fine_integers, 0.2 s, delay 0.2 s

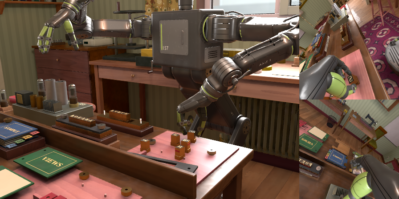R 562 -104 289, 0 0 -100, 100 0 0, 96, tips 15 -12 123, 21 106 124, 4 106 125, -13 107 122, -28 104 102. L 368 325 34, 0 0 -100, -39 92 0, 15, tips 15 -26 124, 16 -68 126, 6 -44 74, -10 -40 66, -21 -39 59. Base. Camera 1055 902 375, -65 -72 -25, -74 67 -3
56209,-10356,28918,-22213,-22212,46,9600,1493,-1202,12307,2112,10564,12424,394,10633,12532,-1256,10668,12163,-2816,10436,10223,36820,32532,3421,-6209,30767,-68,1498,1507,-2581,12440,1552,-6750,12570,640,-4408,7423,-1001,-4047,6610,-2132,-3881,5933,0,0,0

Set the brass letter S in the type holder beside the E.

56208,-10350,28917,-22212,-22213,23,9600,1492,-1200,12307,2112,10562,12425,393,10631,12533,-1256,10666,12164,-2816,10434,10224,36839,32536,3441,-6214,30770,-67,642,1507,-3081,12439,1552,-6150,12570,636,-4416,7441,-1007,-4056,6559,-2111,-3949,5847,-10,16,1
